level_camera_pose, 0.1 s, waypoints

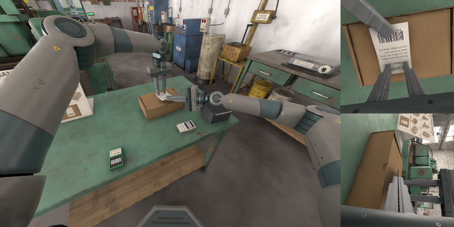R -9 385 535, -91 23 35, -14 -95 27, 0. L -58 392 611, 0 100 0, -89 0 -46, 30. Base. Head 1 43. Camera 482, 0 69 73, 100 0 0
R498596384409523535486405527000 L486598403500600500411500454030 B500500500 E500500

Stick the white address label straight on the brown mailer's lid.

R498596384410524536486405528010 L486600403500600500411500454030 E503500
